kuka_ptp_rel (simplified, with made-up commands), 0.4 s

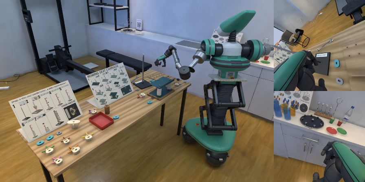R joints 113 78 -116 115 -134 63 -71, 547 -363 169, 27 22 -94, 64 -77 1, 34, tips 16 13 110, 15 80 110, 6 44 74, -10 40 66, -21 39 60. L joints -41 35 67 134 29 -102 52, 201 592 181, -16 5 -99, -24 -97 -1, 25, tips 16 -19 106, 16 -74 107, 7 -43 74, -10 -40 66, -22 -39 60. Torso joints 214. Base. Camera -1640 807 940, 87 1 -49, 1 -100 1

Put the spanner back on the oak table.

R: PTP_REL {A1 0.00, A2 0.06, A3 0.00, A4 -0.01, A5 0.01, A6 -0.05, A7 -0.04}
R: GRIP(34.0)
L: PTP_REL {A1 -0.01, A2 0.21, A3 -0.10, A4 0.57, A5 -0.29, A6 -1.21, A7 1.02}
L: GRIP(24.6)
